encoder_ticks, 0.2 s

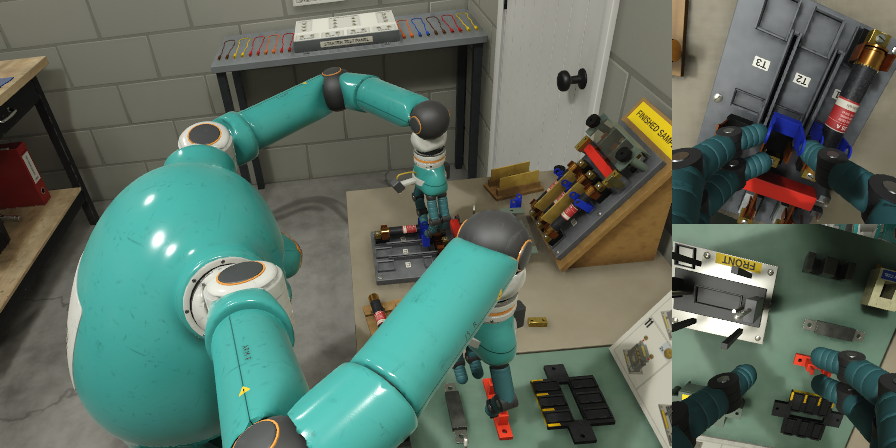R joints 113 120 -71 125 115 -97 -57, 330 -406 174, -1 0 -100, 1 100 0, 40, tips 0 -29 145, 12 28 146, -12 28 147. L joints 111 48 -70 101 97 -94 -10, 473 51 81, -2 -1 -100, -4 100 -1, 21, tips 0 20 145, 12 -20 147, -12 -16 146. Torso joints 408. Base. Camera 82 -789 772, 18 79 -59, 95 -30 -11
3328,3418,1235,3474,3356,943,1403,40,0,-29,145,12,28,146,-12,28,147,3305,2595,1255,3193,3153,984,1932,21,0,20,145,12,-20,147,-12,-16,146,408,0,0,2048

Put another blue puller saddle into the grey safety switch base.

3328,3419,1235,3474,3356,943,1403,40,0,-29,145,12,28,146,-12,28,147,3293,2594,1250,3197,3141,993,1933,6,0,16,143,12,-14,145,-12,-16,145,408,0,0,2048
